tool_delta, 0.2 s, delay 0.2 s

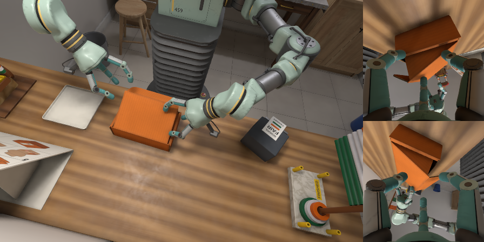R -158 473 389, 57 80 -18, 38 -7 92, 74, tips 0 -46 147, 39 22 146, -39 22 146. L 33 534 305, -61 77 18, -12 13 -98, 81, tips 0 50 146, 43 -25 147, -40 -22 147. Base. Camera 633, 9 87 49, 99 -11 0

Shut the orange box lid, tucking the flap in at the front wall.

R495543483533524544504t500498501i502501500m499501500 L506528516519496490501t500500500i500500500m499499500 B500500500
